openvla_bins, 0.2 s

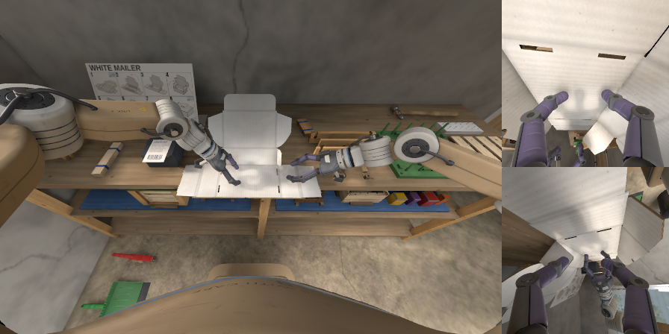R 143 11 571, -76 21 62, -35 67 -66, 50, tips 0 -34 146, 0 33 147. L -53 26 631, 48 48 73, -15 -78 61, 52, tips 0 34 146, 0 -35 147. Base. Head 0 52. Camera 533, 0 -61 -79

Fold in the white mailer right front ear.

154 146 123 143 133 107 101 128 128 128 128 128 128 128 128 128 128 128 128 75 128 128 128 128 129 127 128 128 128 128 128
